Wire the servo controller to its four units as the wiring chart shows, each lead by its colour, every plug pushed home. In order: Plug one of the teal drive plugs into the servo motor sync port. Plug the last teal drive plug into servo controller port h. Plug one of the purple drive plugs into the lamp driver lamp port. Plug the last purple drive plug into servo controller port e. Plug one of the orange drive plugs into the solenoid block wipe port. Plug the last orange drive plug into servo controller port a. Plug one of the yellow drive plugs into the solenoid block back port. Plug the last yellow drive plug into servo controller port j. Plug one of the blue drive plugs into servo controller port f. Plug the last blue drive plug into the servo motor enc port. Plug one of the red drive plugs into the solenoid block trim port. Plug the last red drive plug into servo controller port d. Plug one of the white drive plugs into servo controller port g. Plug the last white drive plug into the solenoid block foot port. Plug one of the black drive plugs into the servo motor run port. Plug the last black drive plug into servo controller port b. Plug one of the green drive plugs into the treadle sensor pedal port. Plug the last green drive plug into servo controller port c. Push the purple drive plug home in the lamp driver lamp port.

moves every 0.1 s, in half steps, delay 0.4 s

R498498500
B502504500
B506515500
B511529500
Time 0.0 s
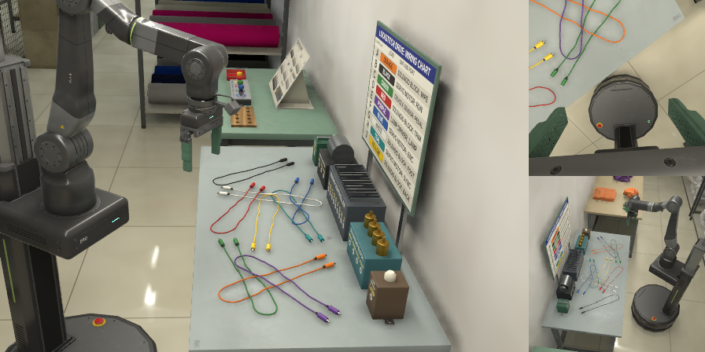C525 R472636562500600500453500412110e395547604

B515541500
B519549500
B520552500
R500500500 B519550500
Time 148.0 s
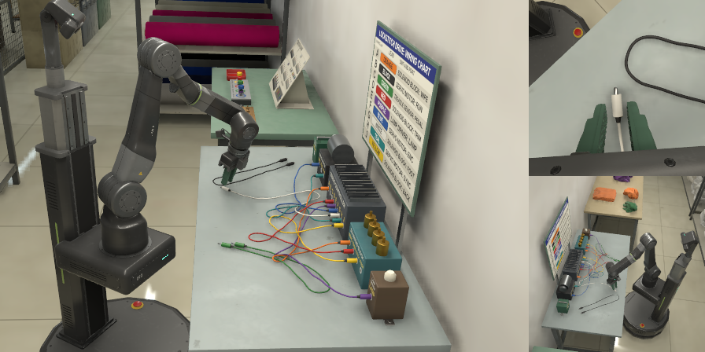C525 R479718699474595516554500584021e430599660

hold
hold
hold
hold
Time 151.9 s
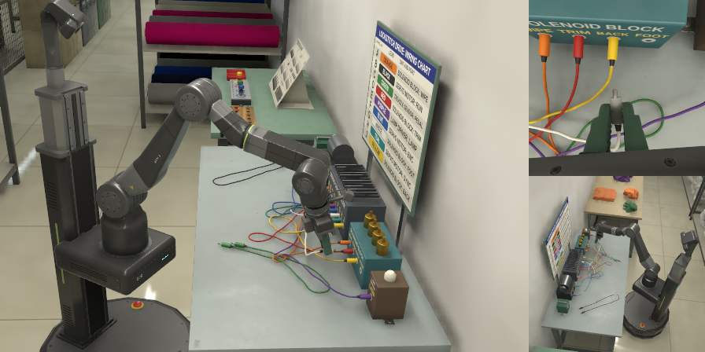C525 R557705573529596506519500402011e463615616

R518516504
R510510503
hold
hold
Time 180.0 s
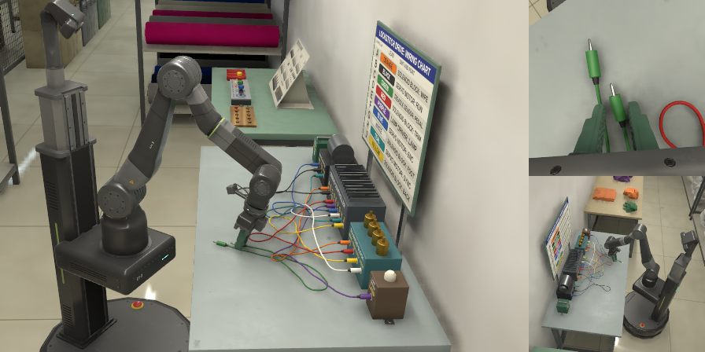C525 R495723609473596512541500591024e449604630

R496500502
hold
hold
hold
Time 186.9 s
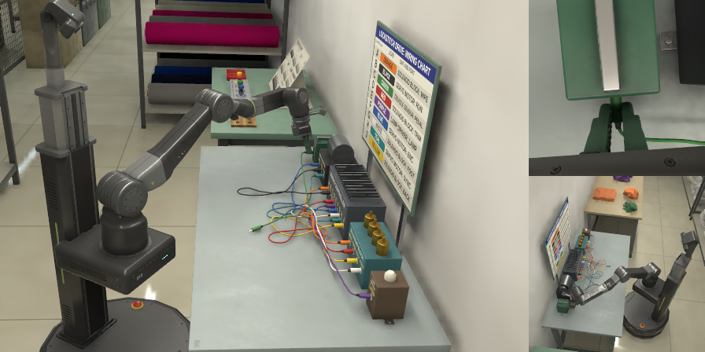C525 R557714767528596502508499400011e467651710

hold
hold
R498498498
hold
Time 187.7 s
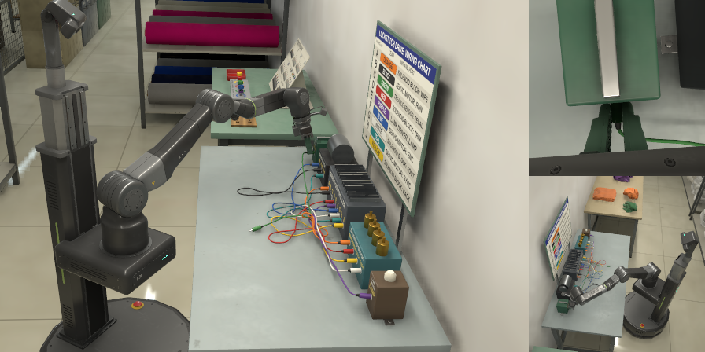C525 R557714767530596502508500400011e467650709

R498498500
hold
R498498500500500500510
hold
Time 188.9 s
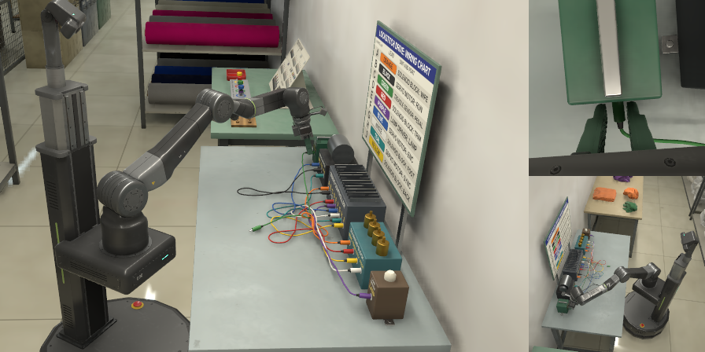C525 R557714767530596502508500400021e467650709

R471456463500484500500
R466464435500470500500
R464480412500458500503
R463488398500450500500
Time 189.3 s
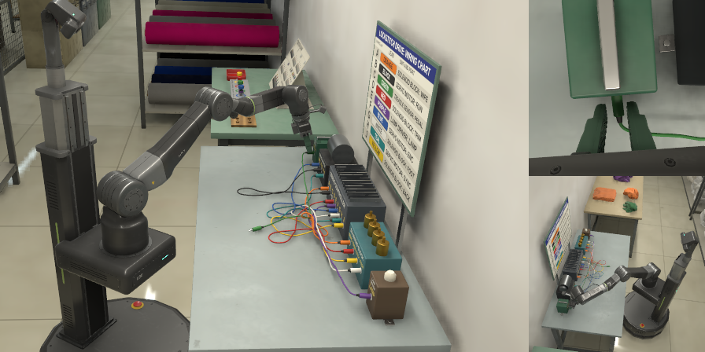C525 R556711766530595502508500400021e466647709

R464494396500444500505
R466498396500438500500
R465502400500436502500
R465502404500434502500
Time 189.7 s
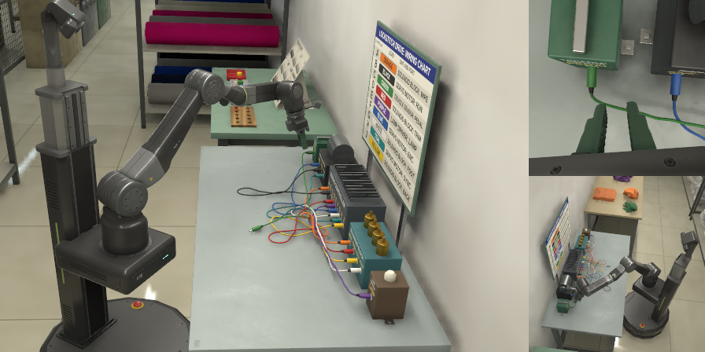C525 R549704753529595509530500404021e458628696

R467502404498432500504
R467500404498430500500
R467502406500430500500
R466502408500430500500
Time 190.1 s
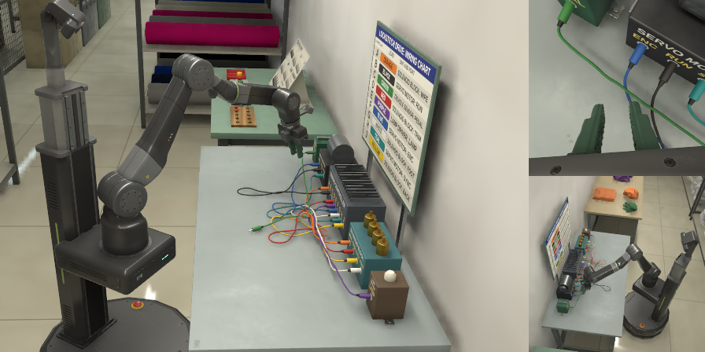C525 R541703731522595521569500427026e452613679

R467502406498430500504
R467500406498430500500
R467502404498430500500
R467502402498430502500
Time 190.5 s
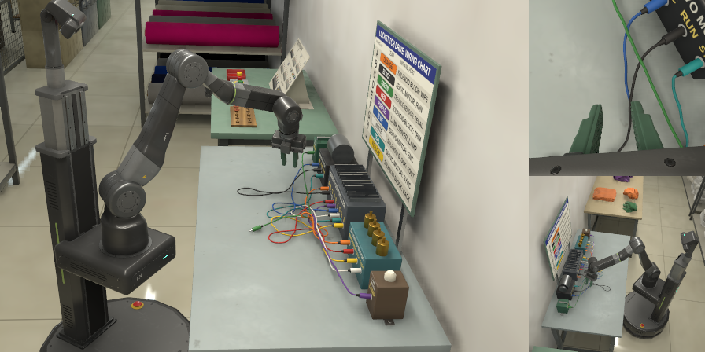C525 R534704710509595529596500472030e449607666

R465502400498430502500
R465502398500430500500
R466502396500432500500
R466506392498436500500
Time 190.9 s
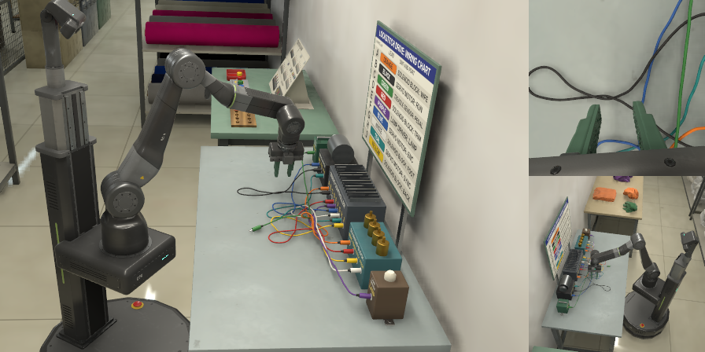C525 R526705690493595529597499524034e449605657

R466508390498438500500
R466512388498442500500
R468516393498448500500
R473518407498460500500
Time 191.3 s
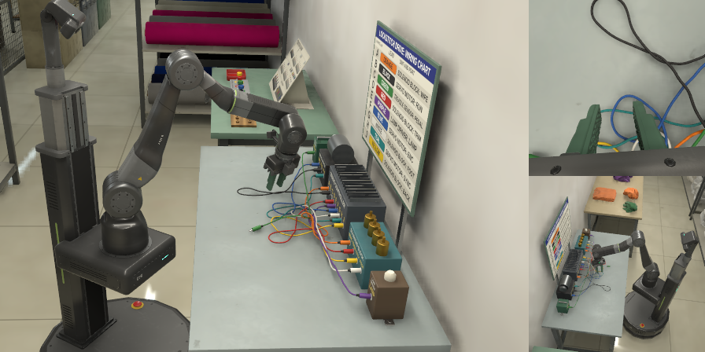C525 R519705668479595522572499570034e449604651

R479518428498472500500
R487514451498484500500
R493510471498492500500
R495504487
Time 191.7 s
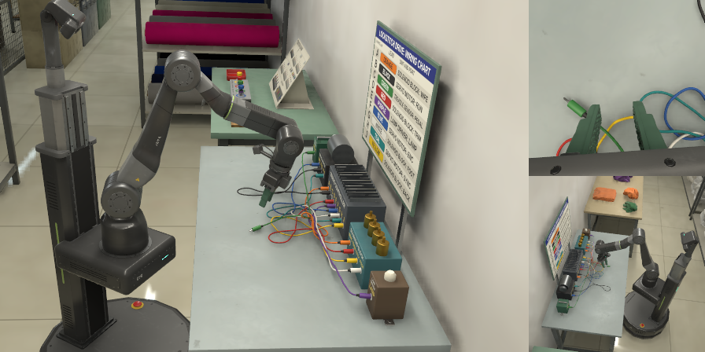C525 R511708644472595512536499593034e449604645

hold
hold
R496510504499498494508
R491524507497494486500
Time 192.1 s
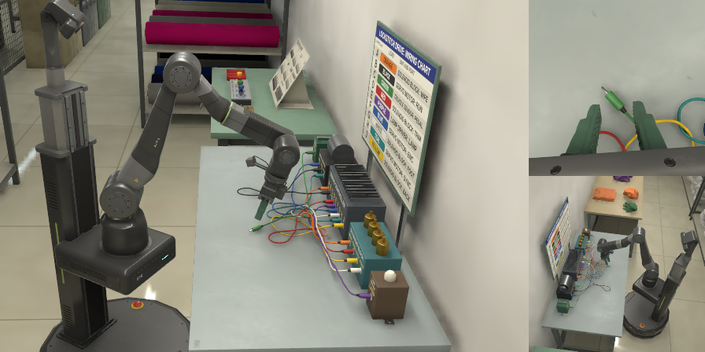C525 R508712633471595507522499598034e450604641

R491534507496490480500
R495538506496490478500
R498536504497494486500
R498530502
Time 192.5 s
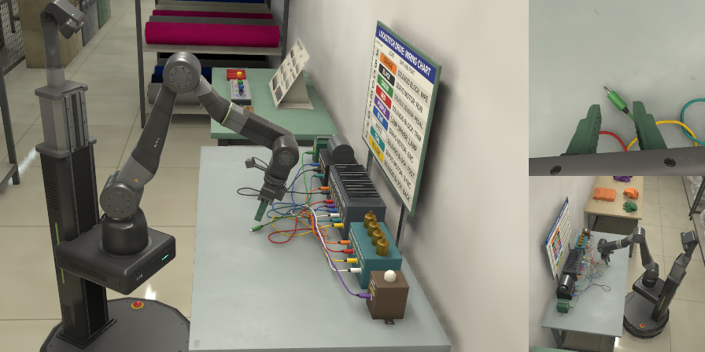C525 R508713633472596506521500598034e449604641

R498522500
R498512498500500500460
R498504498500500498460
R498500500500500498460
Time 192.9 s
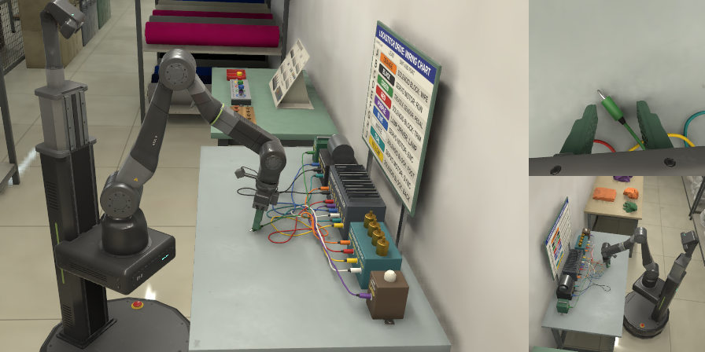C525 R507722634485599502515500599042e447603643

hold
hold
R498498500500500500472
hold
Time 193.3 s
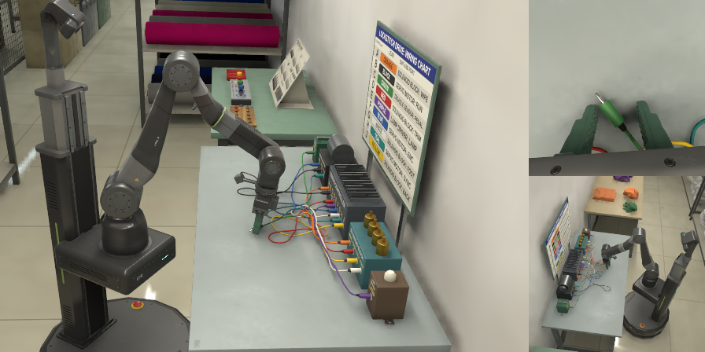C525 R507724634485599502515500599042e448603643

hold
hold
hold
hold
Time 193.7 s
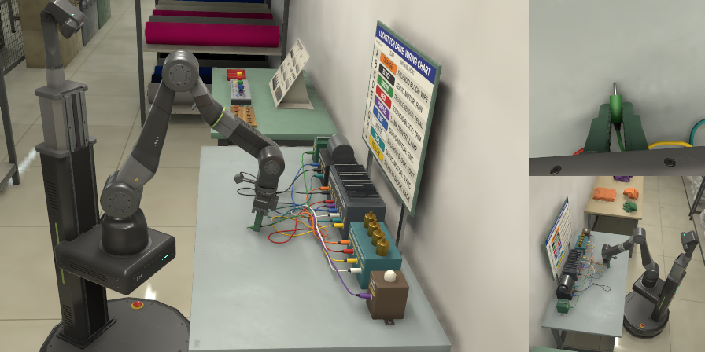C525 R507724634486599502515500599012e448603643

hold
R504486502
R509472507500502500500
R515464511502514502500
R521460516502530502500
R528458525502550504500
R533460533502566504500
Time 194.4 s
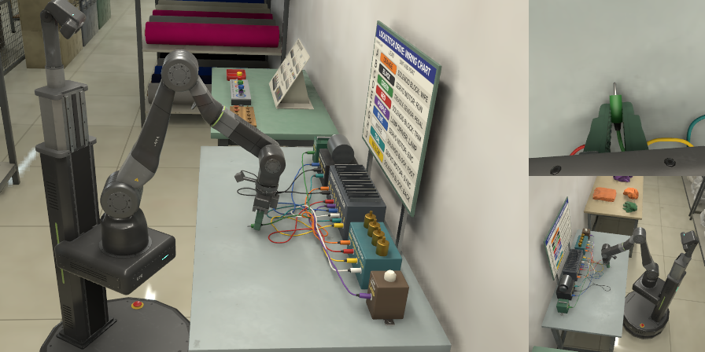C525 R508722635486599502515500599011e448603643

R535470535502574504500
R533476535504576504500
R533482535506578503500
R533484533506578503500
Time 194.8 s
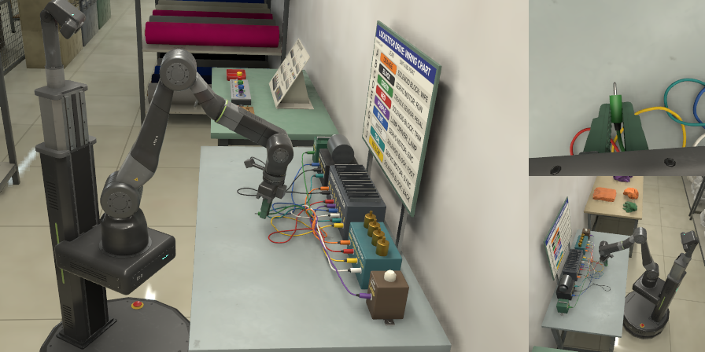C525 R513714639485599507543500590011e447602643

R533488533506576503500
R533490533506576501500
R533490531504576500500
R533492531504578498500
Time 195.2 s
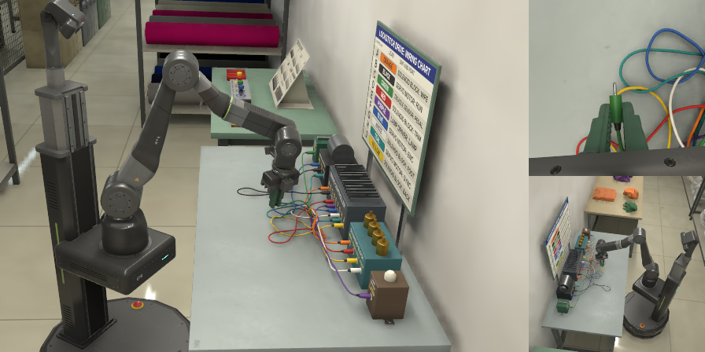C525 R521709647489598518586500551011e448603644

R533494531506578499500
R531494531506576499500
R533496529504576496500
R535498529504578496500
